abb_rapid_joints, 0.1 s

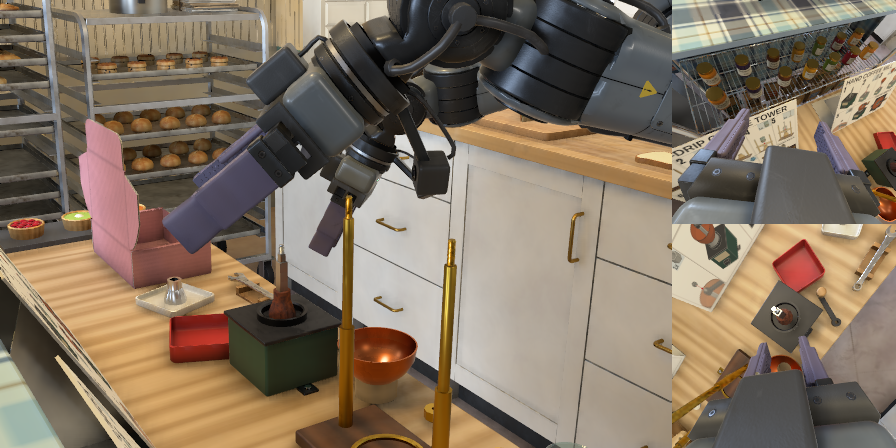R joints -40 0 14 120 -12 -55 26, 280 -331 202, 42 -9 -90, -38 -92 -8, 42. L joints -20 -4 -9 132 1 -63 -10, 453 158 404, 75 -16 -64, -21 -98 0, 94. Torso joints 695. Base. Camera 469 706 564, -18 -93 -31, -98 19 1
T_ROB_R: MoveAbsJ [-39.5,-0.5,13.6,120.2,-12.2,-55.3,26.0], vmax, fine, tool0;
T_ROB_R: g_MoveTo 42.1;
T_ROB_L: MoveAbsJ [-20.1,-4.3,-8.5,132.0,0.9,-63.1,-9.7], vmax, fine, tool0;
T_ROB_L: g_MoveTo 94.0;
Set_torso [694.8];
Set_base [0.0,0.0,0.0];

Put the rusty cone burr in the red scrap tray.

T_ROB_R: MoveAbsJ [-34.8,2.6,8.5,120.7,0.4,-62.2,23.2], vmax, fine, tool0;
T_ROB_L: MoveAbsJ [-20.1,-4.3,-8.5,132.1,0.9,-63.1,-9.7], vmax, fine, tool0;
